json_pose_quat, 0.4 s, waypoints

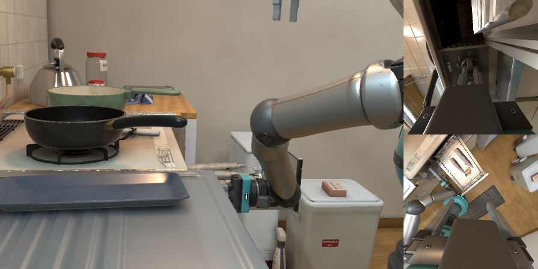R 436 -190 1110, 0 0 -100, 0 -100 0, 80. L 495 102 705, 70 71 0, -1 1 -100, 12. Camera -108 885 1061, 58 -79 -21, -80 -60 4
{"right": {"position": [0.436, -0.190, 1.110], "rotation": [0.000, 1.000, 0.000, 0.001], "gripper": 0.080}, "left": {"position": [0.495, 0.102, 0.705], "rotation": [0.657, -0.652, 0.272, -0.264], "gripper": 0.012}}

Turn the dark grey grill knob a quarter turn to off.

{"right": {"position": [0.438, -0.190, 1.109], "rotation": [0.000, 1.000, 0.000, 0.000]}, "left": {"position": [0.496, 0.101, 0.704], "gripper": 0.000}}
